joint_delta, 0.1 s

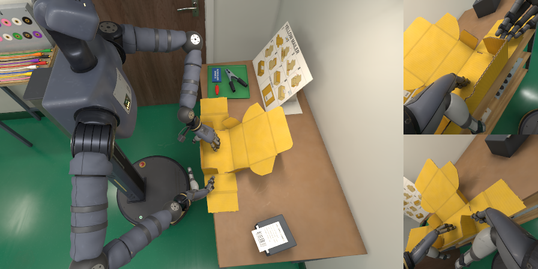R joints -20 68 -31 116 139 -3 10, 358 -201 937, 14 96 -24, 81 -25 -54, 96, tips 15 -12 123, 21 104 125, 4 106 126, -13 106 122, -28 104 102. L joints 74 13 -123 108 25 -62 99, 390 -26 873, -9 5 -100, -90 42 10, 96, tips 16 8 123, 21 -106 124, 4 -106 125, -12 -107 121, -28 -103 103. Torso joints 830. Base. Camera 360 -575 1901, 2 51 -86, 99 -10 -4

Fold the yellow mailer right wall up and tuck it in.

R336463663511518504497500t500500499i499502500m500499500r500500500 L500497498486527517486500t500500500i500499500m500501502r500500500l500499500 B500500500
